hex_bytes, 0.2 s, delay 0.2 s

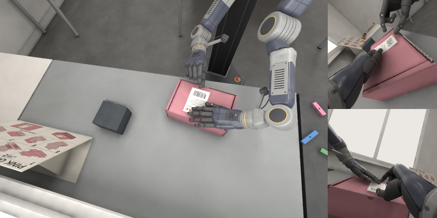R 85 569 333, 6 55 -83, -37 -76 -53, 12, tips 16 28 124, 15 66 125, 7 44 74, -10 40 66, -21 39 59. L 132 642 202, -23 97 3, 93 23 -29, 32, tips 56 -104 74, 27 -145 94, 4 -157 98, -21 -143 99, -39 -123 85. Base. Camera 682, -11 92 38, 99 11 0

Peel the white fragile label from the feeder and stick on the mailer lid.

800800800800800800E0C800800800800800800800800800800800800800800800800800800800800800D328008008008018108128018158188168007F2800800800800800800
